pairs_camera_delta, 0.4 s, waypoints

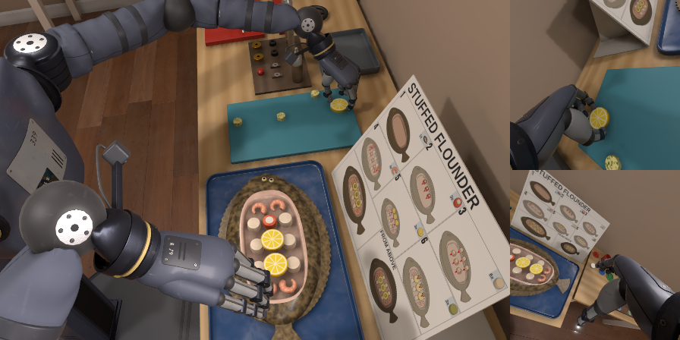R -48 147 550, 11 62 78, 99 -7 -9, 96, tips 15 -12 123, 21 106 124, 4 106 125, -13 107 122, -28 104 102. L 220 -175 1129, 12 62 78, -78 -42 45, 25, tips 15 -18 124, 15 -74 125, 6 -43 71, -10 -40 63, -21 -39 57. Base. Camera 824, -11 -62 -78

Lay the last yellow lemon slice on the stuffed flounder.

R: position x=+0 y=+0 z=+0 | L: position x=-10 y=-7 z=-26 rotation rx=-0.1 ry=+0.1 rz=+0.8 grip=-15 thumb thumb_x=+1 thumb_y=-10 thumb_z=-1 index index_x=+1 index_y=+12 index_z=-2 middle middle_x=+0 middle_y=+0 middle_z=-5 ring ring_x=+0 ring_y=+0 ring_z=-5 little little_x=+0 little_y=+0 little_z=-3 | base forward=+0 left=+0 turn_left=+0.0
